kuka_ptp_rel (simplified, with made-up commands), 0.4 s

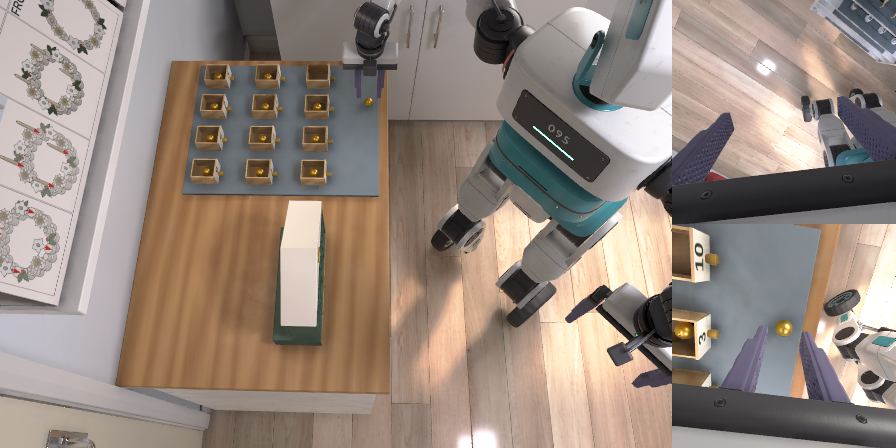R joints 81 122 -91 135 -93 81 -34, 198 -465 916, 0 0 -100, -74 67 0, 40. L joints -16 130 38 103 131 -96 34, 377 315 1183, 0 0 -100, 0 -100 0, 128. Torso joints 378. Base. Camera 801 175 2126, -23 -31 -92, -76 65 -3

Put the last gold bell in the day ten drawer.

R: PTP_REL {A1 -0.47, A2 -0.11, A3 -1.11, A4 0.17, A5 -1.13, A6 -1.33, A7 0.39}
